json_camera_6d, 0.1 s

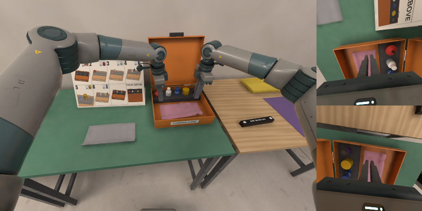R 221 -58 735, -5 72 69, 10 69 -71, 8. L 14 -41 720, 9 71 70, -11 -69 71, 8. Base. Head 0 44. Camera 560, 0 -72 -69
{"right": {"position": [0.221, -0.058, 0.735], "rotation": [0.993, -0.035, 0.110, 0.104, 0.694, -0.713], "gripper": 0.008}, "left": {"position": [0.014, -0.041, 0.720], "rotation": [-0.990, 0.140, -0.015, -0.109, -0.694, 0.712], "gripper": 0.008}, "base": [0.000, 0.000, 0.000], "head": [-0.001, 0.760]}

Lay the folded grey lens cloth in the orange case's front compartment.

{"right": {"position": [0.173, -0.042, 0.700], "rotation": [0.991, -0.015, 0.129, 0.104, 0.689, -0.717], "gripper": 0.012}, "left": {"position": [-0.034, -0.026, 0.686], "rotation": [-0.992, 0.125, -0.018, -0.101, -0.693, 0.714], "gripper": 0.012}, "base": [0.000, 0.000, 0.000], "head": [-0.003, 0.758]}
